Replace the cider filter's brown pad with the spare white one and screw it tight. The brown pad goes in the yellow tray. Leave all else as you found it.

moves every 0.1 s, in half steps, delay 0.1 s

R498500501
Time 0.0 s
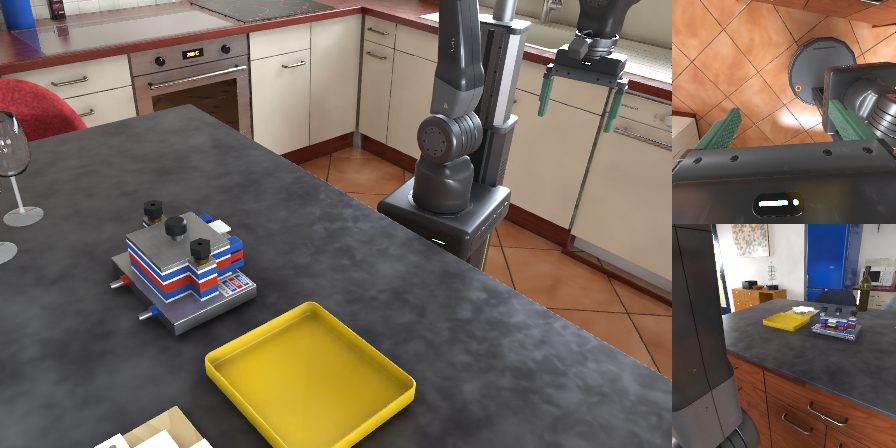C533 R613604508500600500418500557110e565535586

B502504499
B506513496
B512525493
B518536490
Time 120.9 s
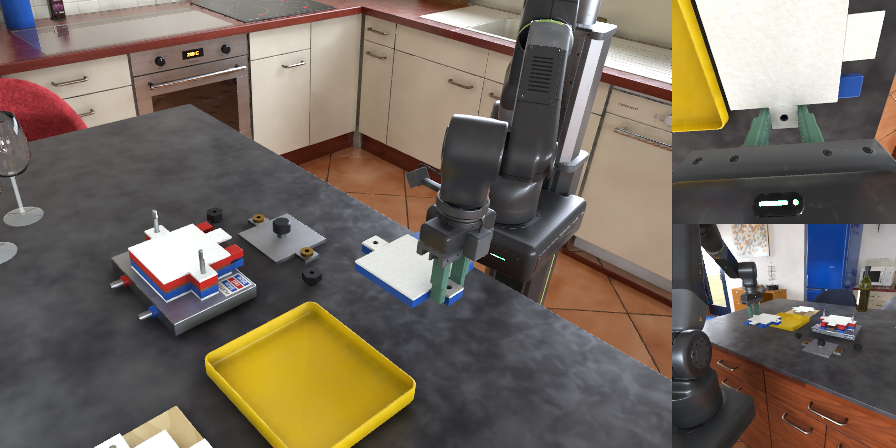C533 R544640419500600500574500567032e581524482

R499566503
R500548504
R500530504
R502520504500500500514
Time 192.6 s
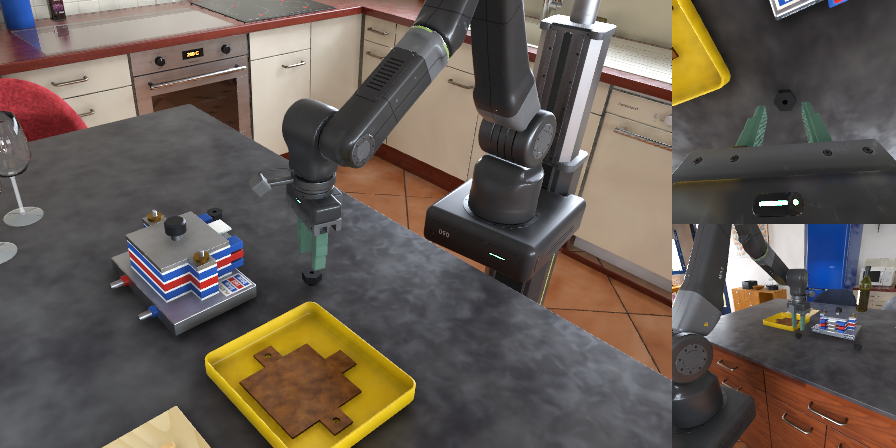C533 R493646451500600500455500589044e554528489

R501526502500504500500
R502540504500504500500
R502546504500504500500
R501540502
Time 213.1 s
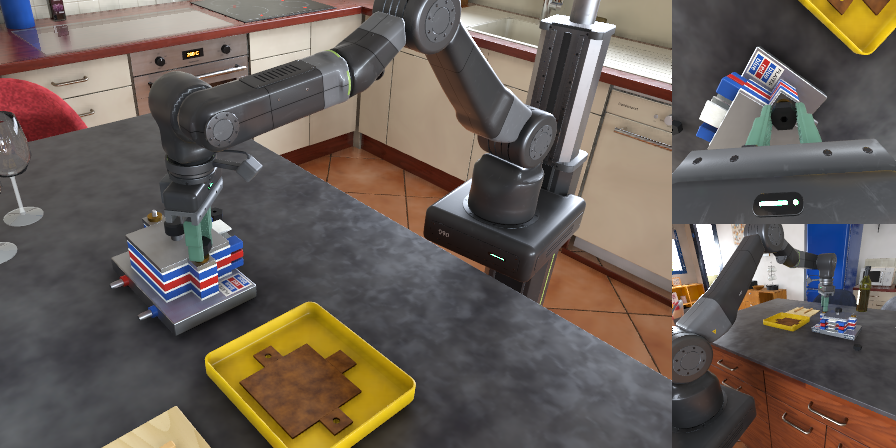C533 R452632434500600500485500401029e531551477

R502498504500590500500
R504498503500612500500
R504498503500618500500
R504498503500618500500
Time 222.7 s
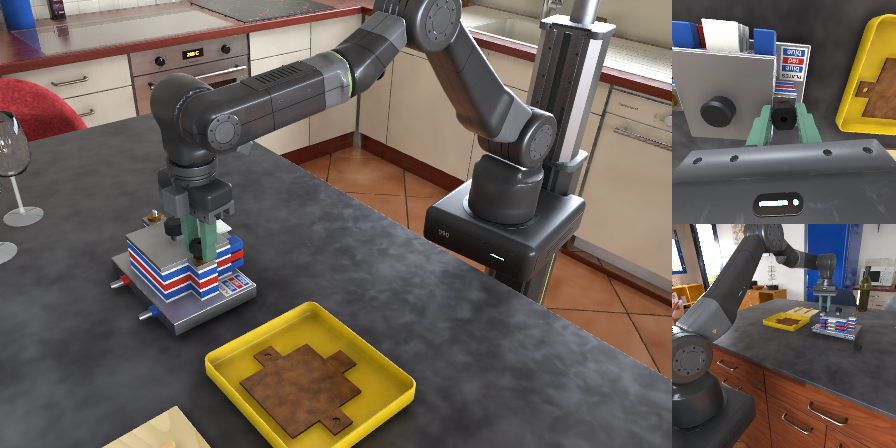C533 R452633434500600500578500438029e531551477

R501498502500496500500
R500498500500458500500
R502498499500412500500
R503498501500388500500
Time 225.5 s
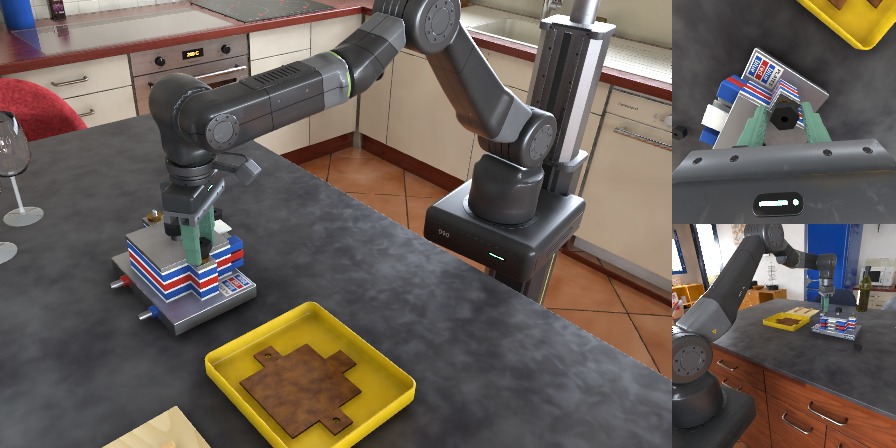C533 R452633434500600501483501401043e531551477

R502498504500500500490
R502498504500502500490
R504498503500506500490
R504498503500544500500
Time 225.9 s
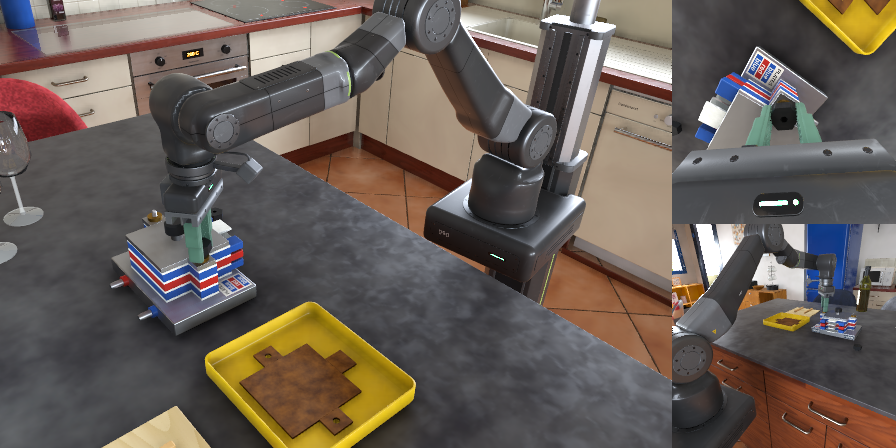C533 R452633434500600500484500401029e531551477

R504498503500590500500
R504498503500612500500
R502498504500618500500
R502498504500618500500
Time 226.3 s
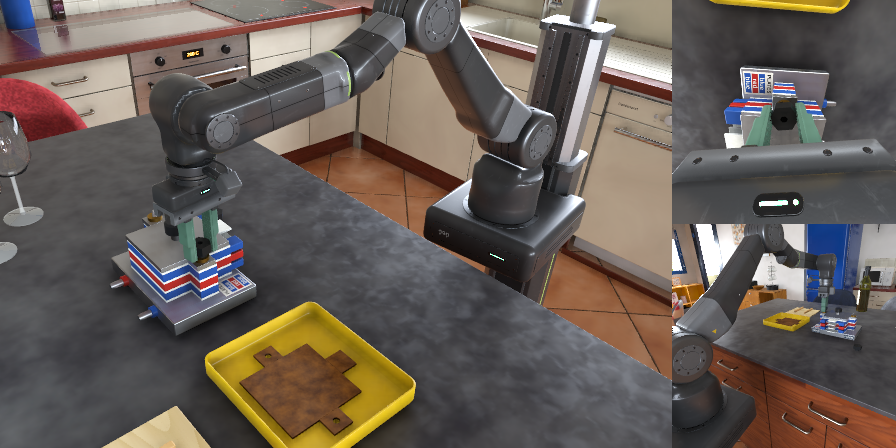C533 R452633434500600500428500430029e531551477

R502498504500618500500
R504498503500620500500
R504498503500620500500
R504498503500618500500
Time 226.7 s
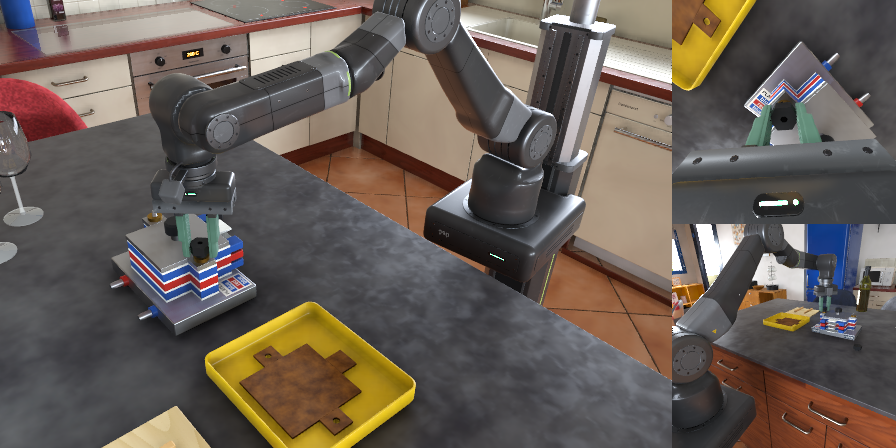C533 R452633434500600500401500510029e531551477

R504498503500618500500
R504498503500618500500
R504498503500618500500
R504498503500618500500
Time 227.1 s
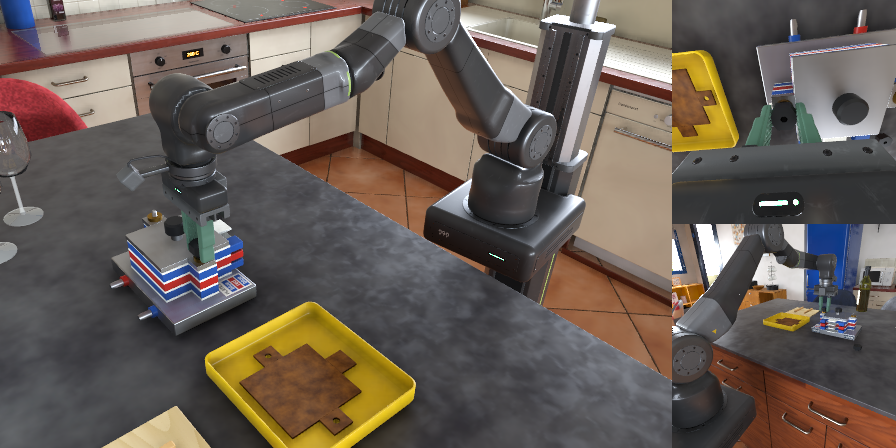C533 R452633434500600500444500583029e531551477

R504498503500620500500
R504498503500620500500
R504498503500618500500
R504498503500618500500
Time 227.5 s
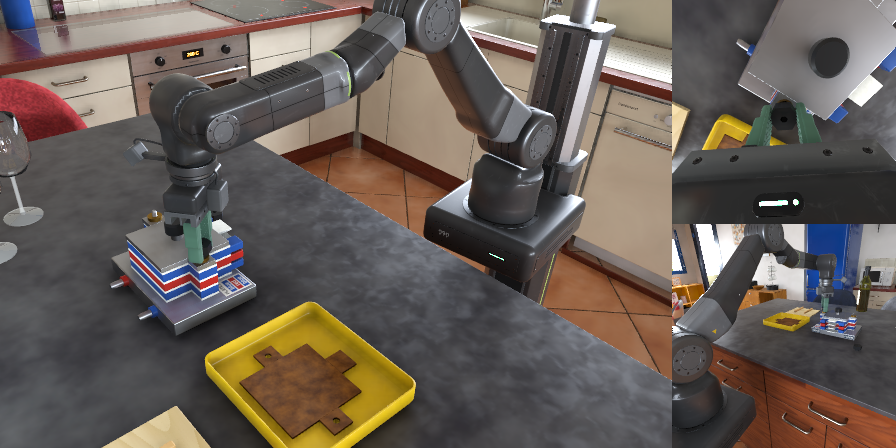C533 R452633434500600500527500596029e531551477

R504498503500618500500
R504498503500618500500
R504498503500618500500
R504498503500620500500
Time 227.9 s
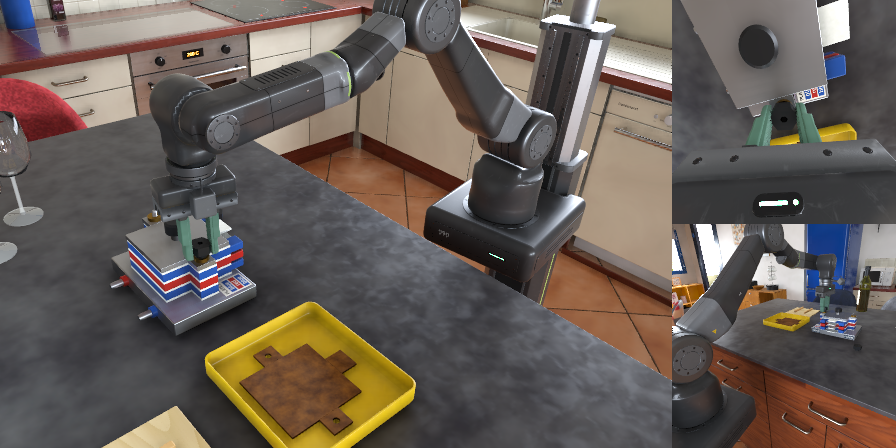C533 R452633434500600500591500541029e531551477

R504498503500620500500
R504498503500618500500
R504498503500612500500
R504498503500574500500
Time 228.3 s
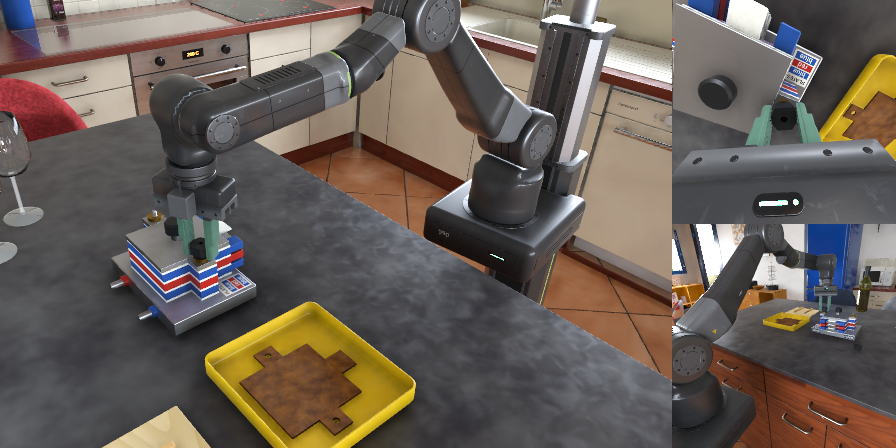C533 R452633434500600500590500457029e531551477

R504498503500530500500
hold
hold
R504498503500502500514
hold
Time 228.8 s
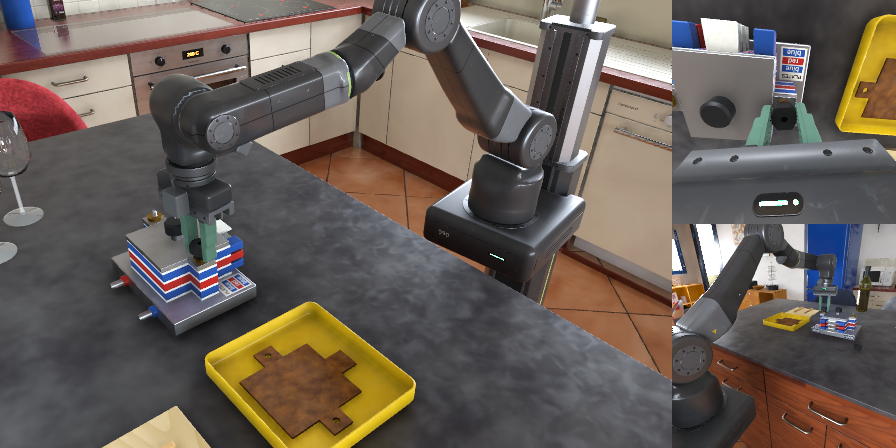C533 R452633434500600500578500438029e531551477

hold
hold
hold
hold
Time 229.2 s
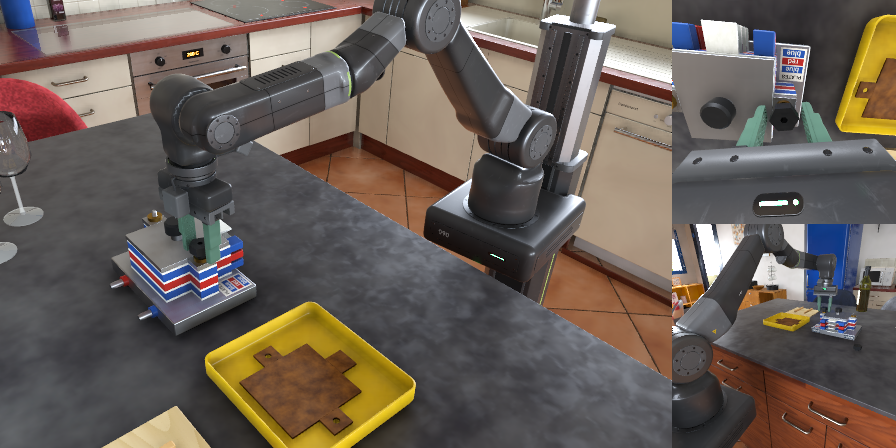C533 R452633434500600500578500437043e531551477

R500500500500494500500
R500500500500456500500
R503498501500412500500
R503496501500390500500
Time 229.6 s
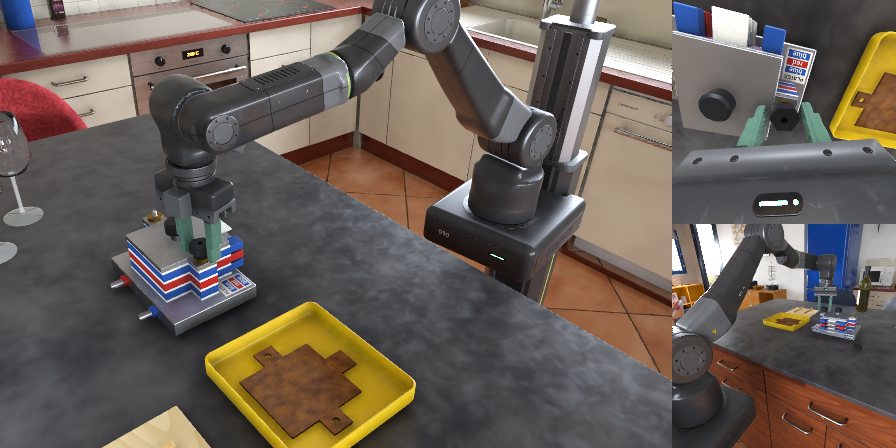C533 R452633434500600500590500457043e530551477

R503498501498384501500
R503498501498384501500
R503498501500384500500
R503498501501384502500
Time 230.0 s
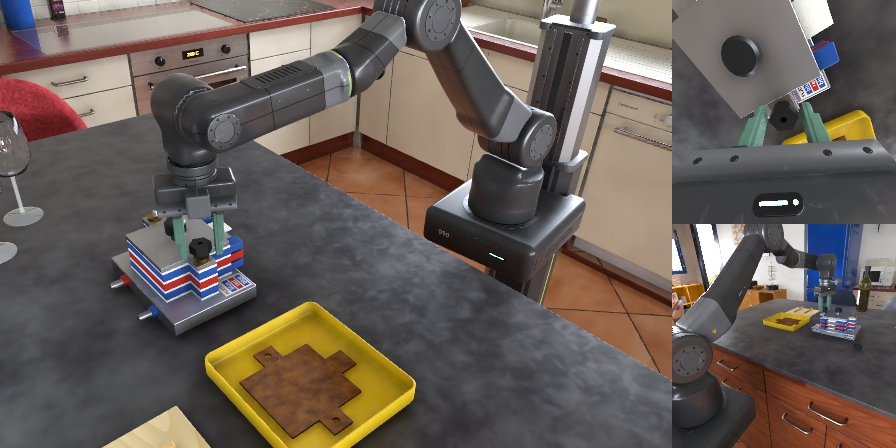C533 R452633434500600500592500540043e531551477

R503500501500384500500
R503498501500384500500
R501498502500384500500
R503498501500384500500
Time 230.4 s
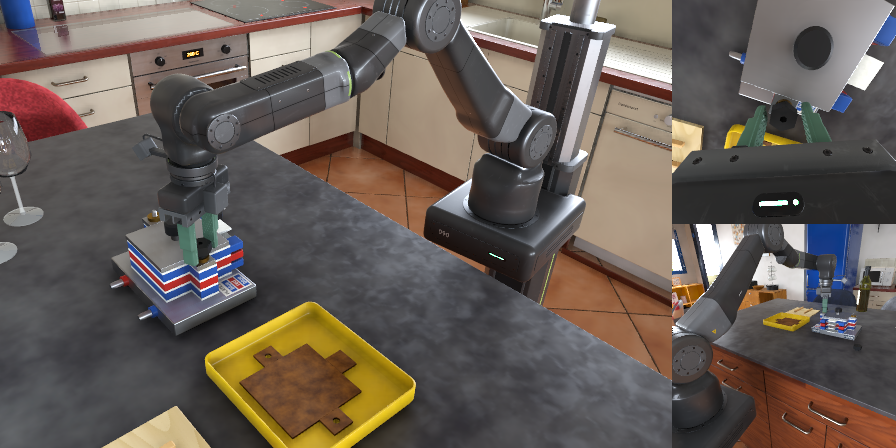C533 R452633434500600500528500596043e531551477

R503498501500384500500
R503498501501382502500
R503498501501382502500
R503498501500384500500
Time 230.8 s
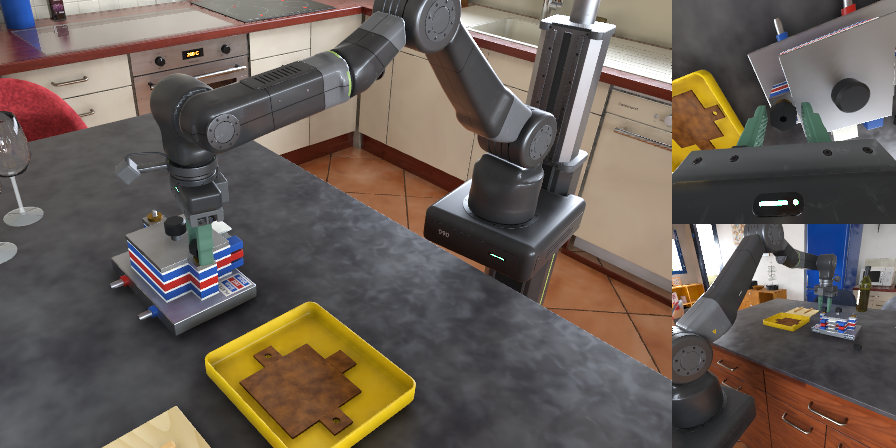C533 R452633434500600500444500583043e531551477

R503498501500384500500
R501498502500384500500
R503498501500384500500
R503498501500384500500
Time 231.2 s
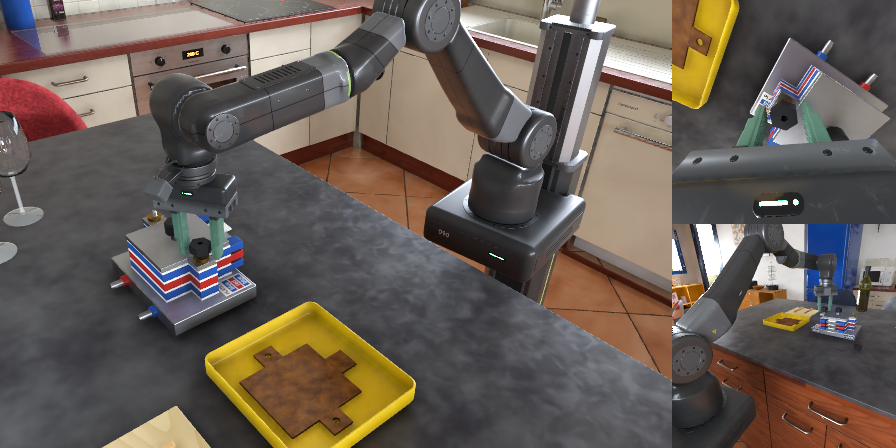C533 R452633434501600500401501511043e531551477

R503498501501384502500
R501498502501384502500
R503498501500384500500
R503498501500384500500
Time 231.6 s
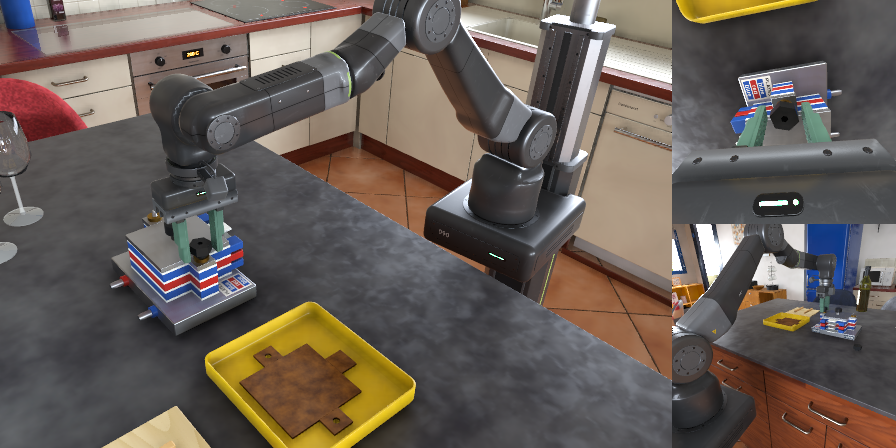C533 R452633434500600500428500431043e531551477

R503498501500388500460
R503498501500426500460
R501498502500472500460
hold
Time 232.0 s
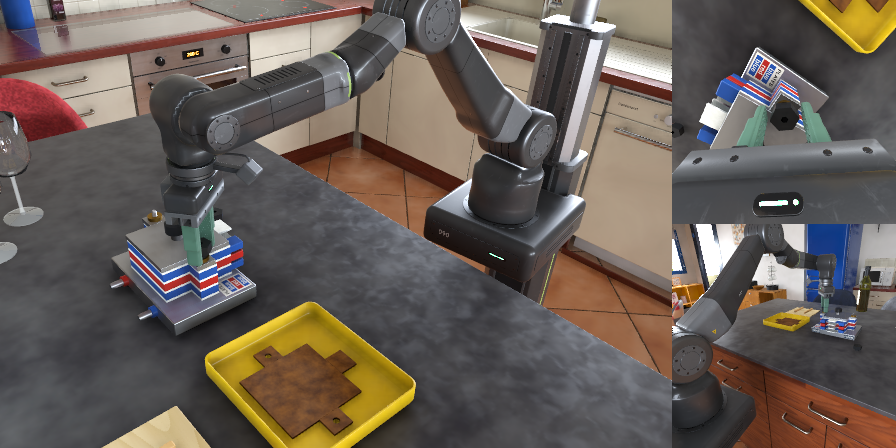C533 R452633434500600501485501401043e531551477

hold
R504498503500502500471
R504498503500506500500
R504498503500544500500
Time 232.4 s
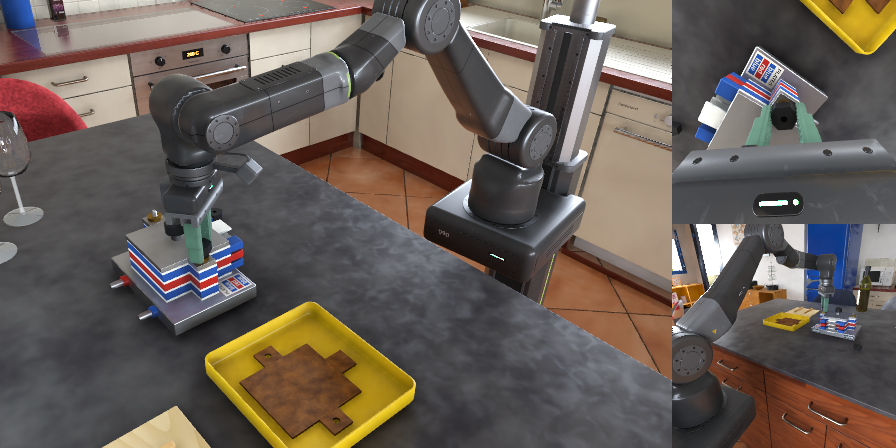C533 R452633434500600500484500401029e531551477

R504498503500590500500
R504498503500612500500
R504498503500616500500
R504498503500618500500
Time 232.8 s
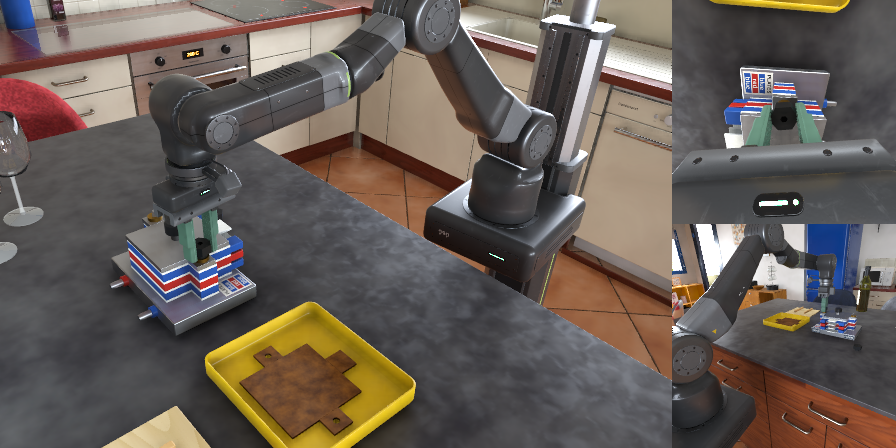C533 R452633434500600500428500430029e531551477

R504498503500620500500
R504498503500618500500
R504498503500618500500
R504498503500618500500
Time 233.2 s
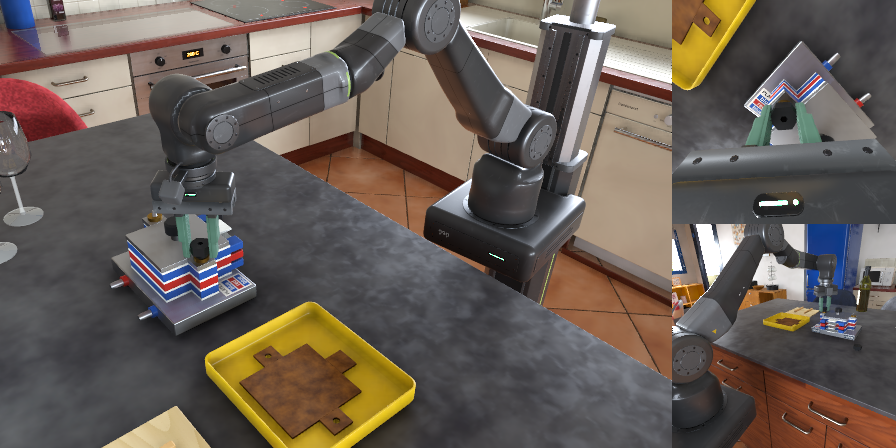C533 R452633434500600500401500510029e531551477

R504498503500618500500
R504498503500618500500
R504498503500620500500
R504498503500620500500
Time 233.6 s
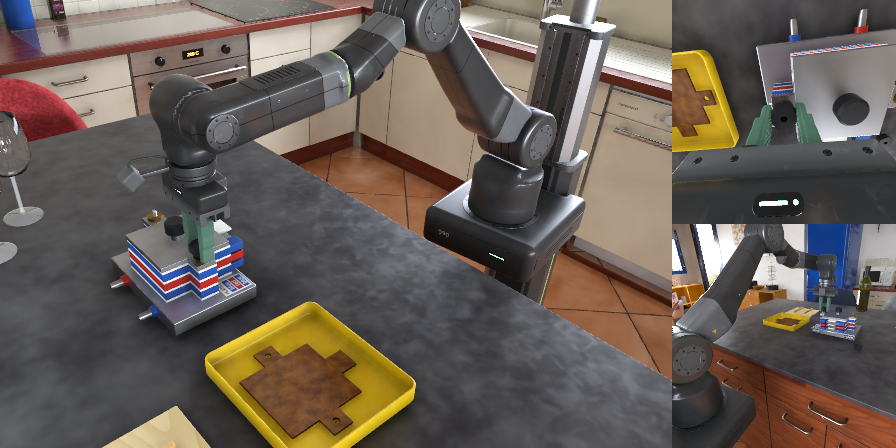C533 R452633434500600500444500583029e531551477

R504498503500618500500
R504498503500618500500
R504498503500618500500
R504498503500618500500
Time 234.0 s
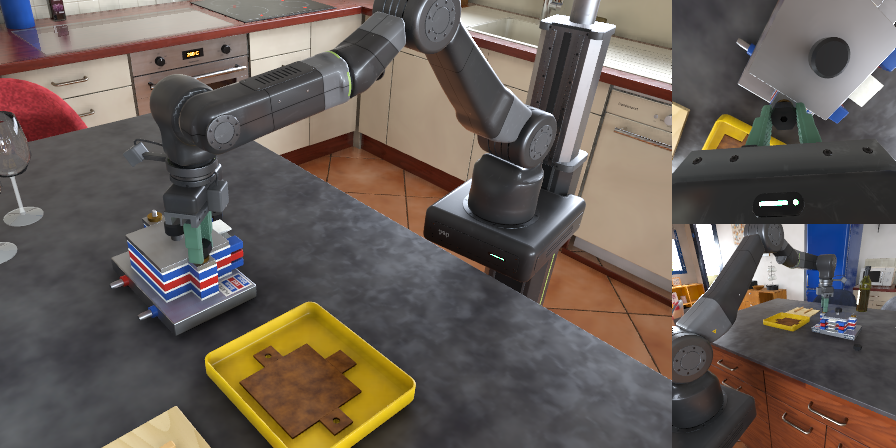C533 R452633434500600500528500596029e531551477

R504498503500618500500
R504498503500618500500
R504498503500618500500
R504498503500618500500
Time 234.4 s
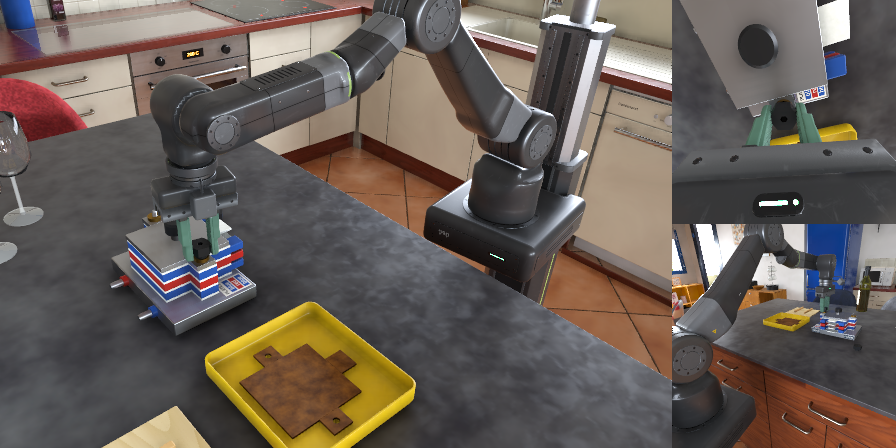C533 R452633434500600500591500541029e531551477

R504500503500618500500
R504500503500618500500
R504500503500614500500
R504498503500576500500
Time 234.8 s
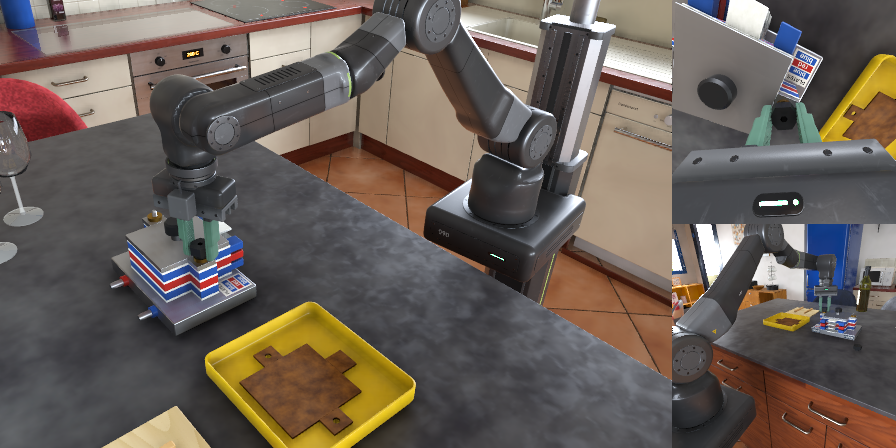C533 R452633434500600500590500457029e531551477

R504498503500530500500
hold
hold
R504498503500502500514
hold
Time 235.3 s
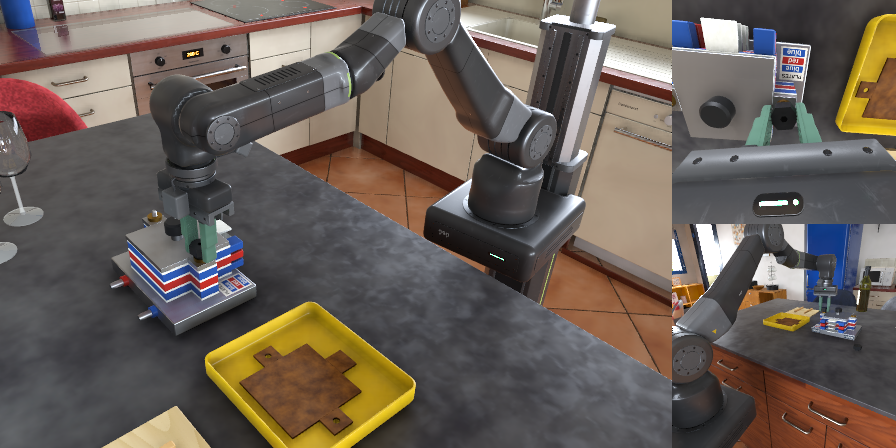C533 R452633434500600500578500438029e531551477

hold
hold
hold
hold
R501500502500478500500
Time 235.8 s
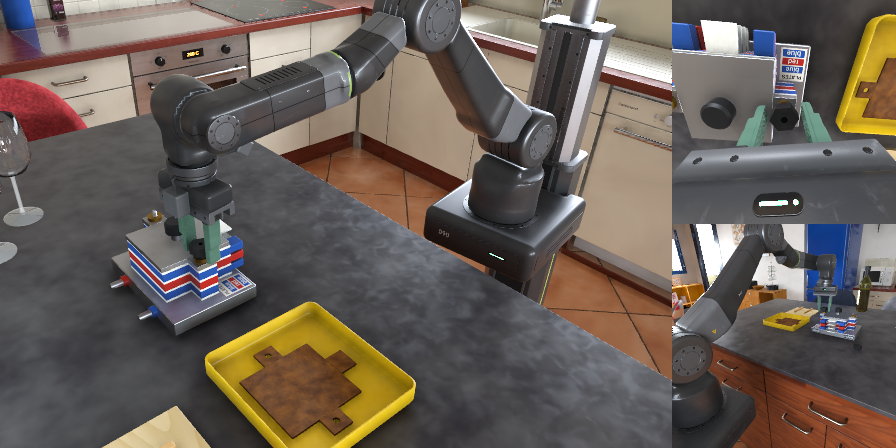C533 R452633434500600500578500437043e531551477

R503500501500434500500
R503498501500402500500
R503498501500392500500
R503498501500390500500
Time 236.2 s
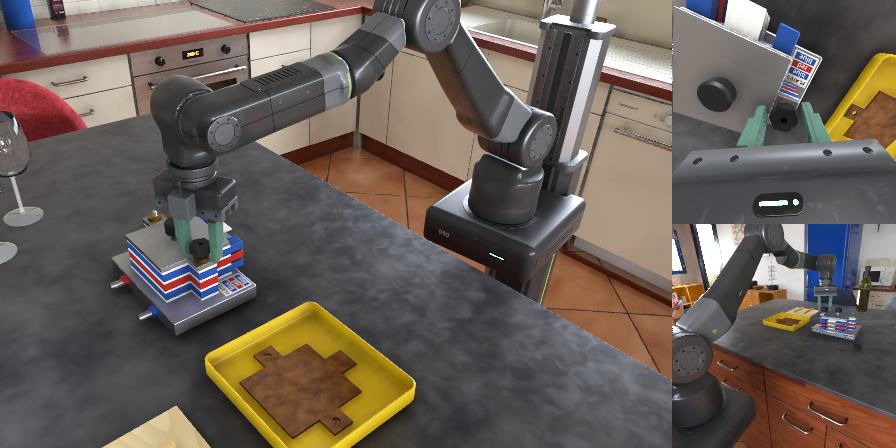C533 R452634434500600500597500475043e531551477

R503498501500388500500
R503498501500388500500
R501498502500388500500
R501498502500388500500
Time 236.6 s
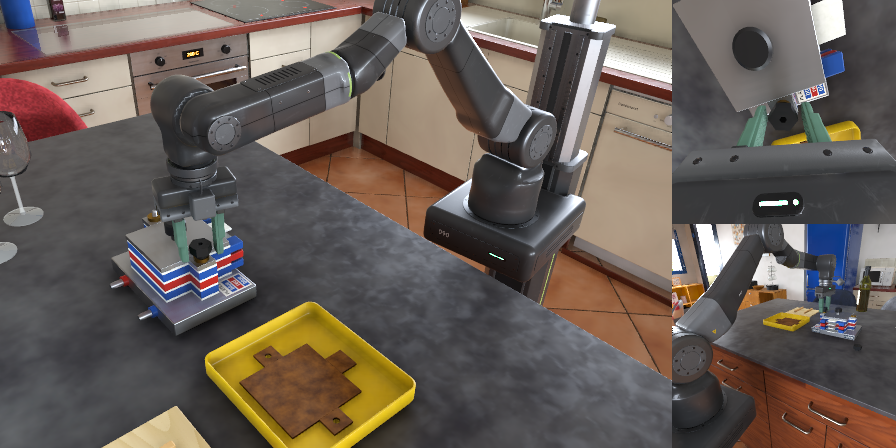C533 R452633434500600500584500555043e531551477

R503498501500388500500
R503498501500410500460
R503498501500454500460
R503498501500486500460
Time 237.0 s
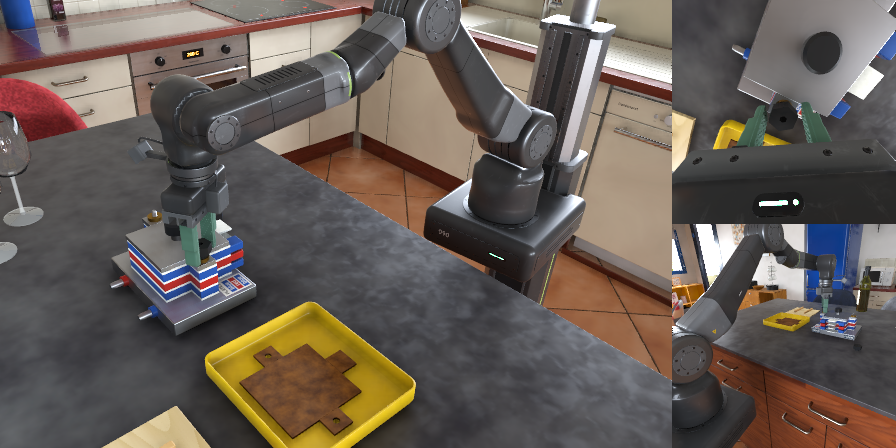C533 R452633434500600500521500598043e531551477

hold
R503498501500500500468
hold
R504498503500510500500
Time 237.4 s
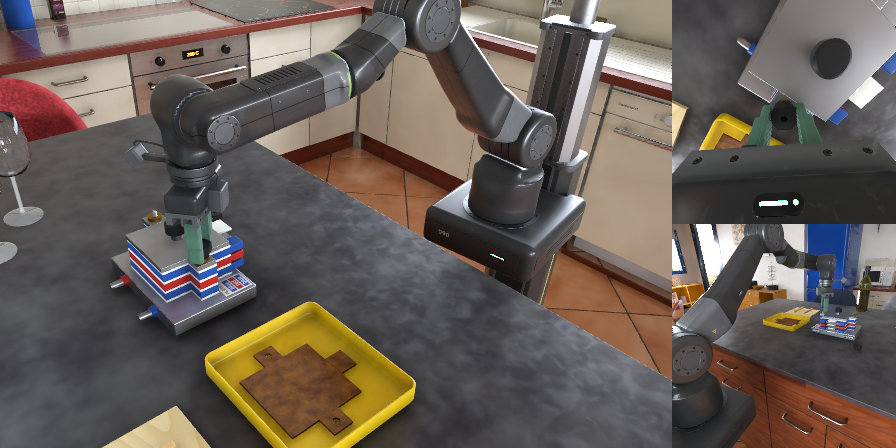C533 R452633434500600500515500599029e531551477

R504498503500528500500
R504498503500542500500
R504498503500548500500
R504498503500546500500
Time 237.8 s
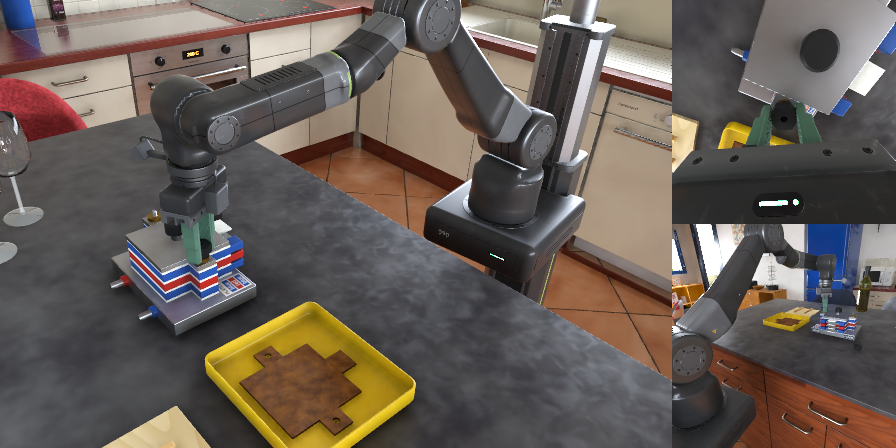C533 R452633434500600500536500593029e531551477

R504498503500542500500
R504498503500538500500
R504498503500538500500
R502498504500538500500
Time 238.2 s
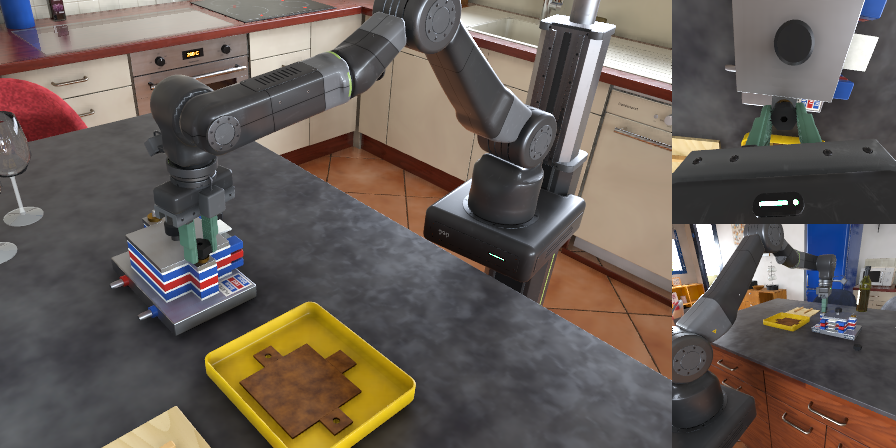C533 R452633434500600500562500579029e531551477

R502498504500536500500
R504498503500536500500
R504498503500538500500
R504498503500538500500
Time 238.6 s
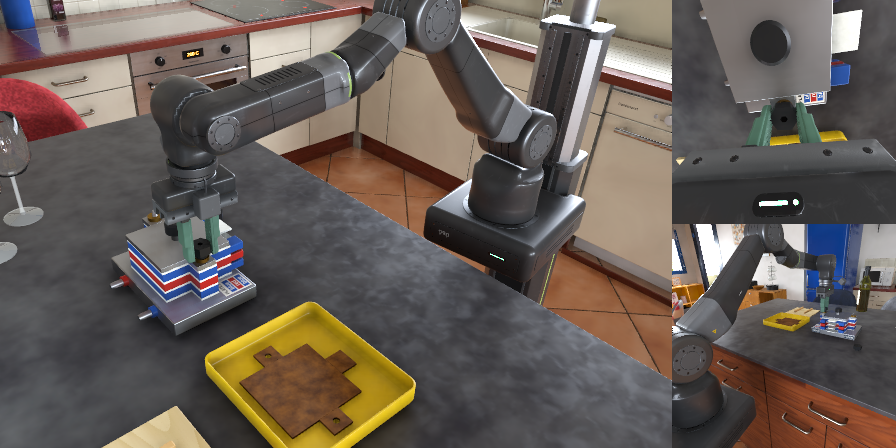C533 R452633434500600500580500560029e531551477

R504498503500536500500
R504498503500536500500
R502498504500538500500
R502498504500538500500
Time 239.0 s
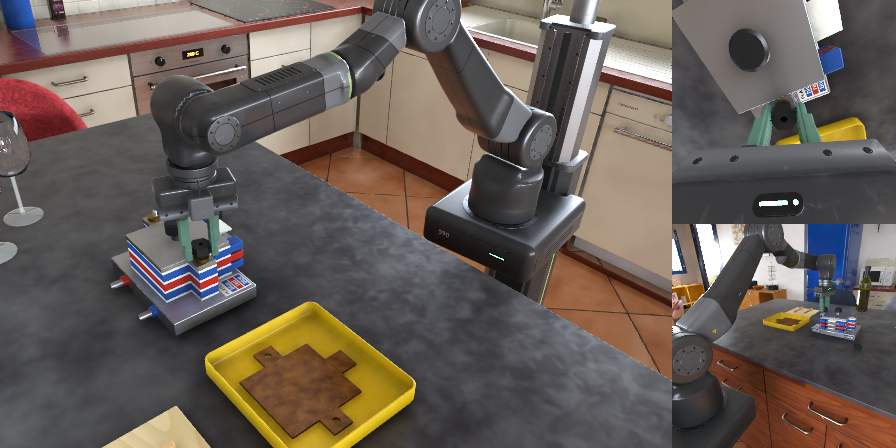C533 R452633434500600500593500537029e531551477

R502498504500536500500
R504498503500536500500
R504498503500538500500
R504498503500538500500
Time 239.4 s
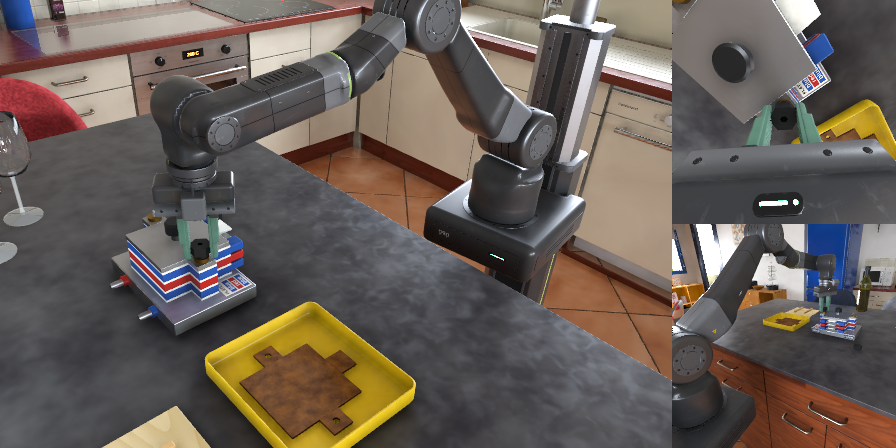C533 R452634434500600500599500512029e531551477

R504498503500538500500
R504498503500538500500
R504498503500538500500
R504498503500536500500
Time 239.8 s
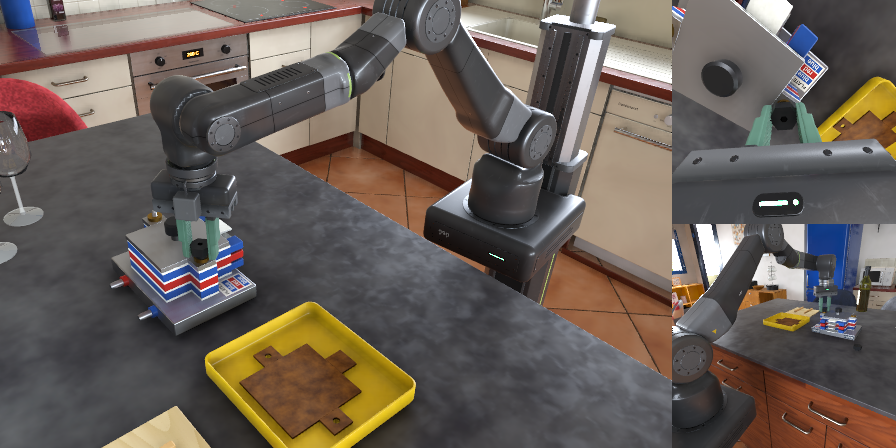C533 R452634434500600500599500485029e531551477

R504498503500536500500
R504498503500538500500
R504498503500540500500
R504498503500534500500
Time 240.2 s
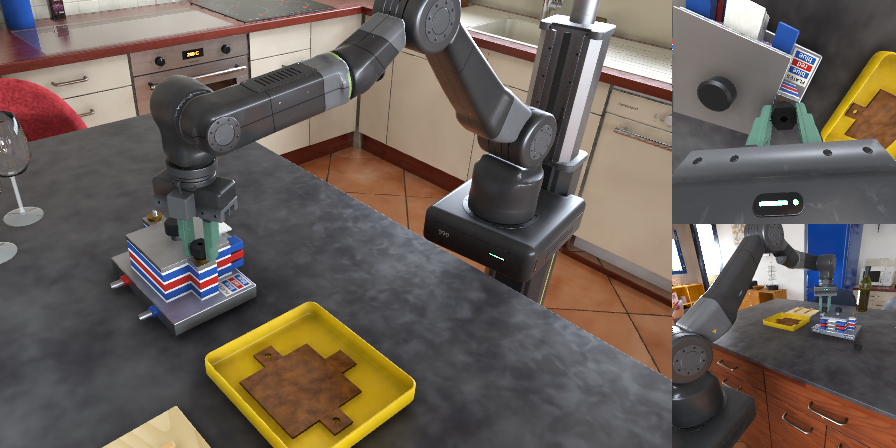C533 R452634434500600501592500461029e531551477

R504498503500524500500
R504498503500518500500
R504498503500516500500
R504498503500516500500
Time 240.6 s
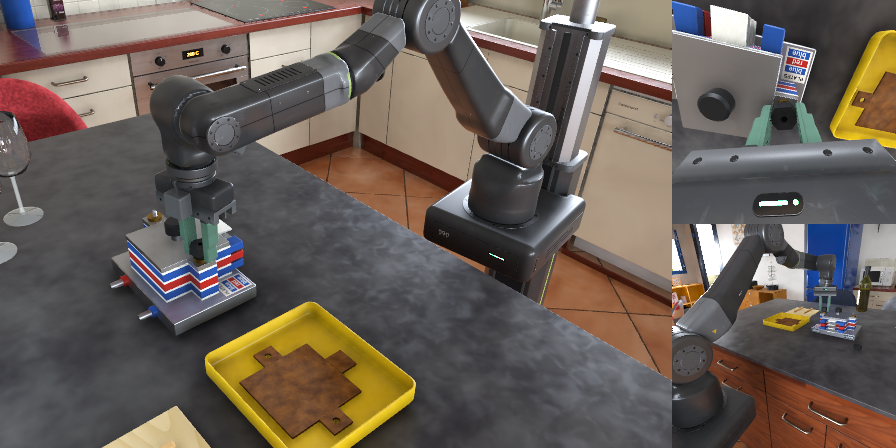C533 R452634434500600501585500447029e531551477

R504498503500516500500
R504498503500512500500
hold
hold
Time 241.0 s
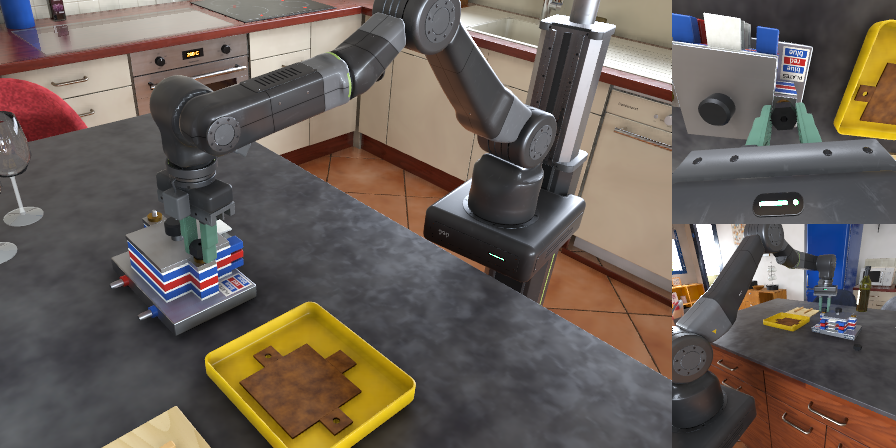C533 R452634434500600500581500441029e531551477

R504498503500504500500
hold
R503498501500500500500
hold
hold
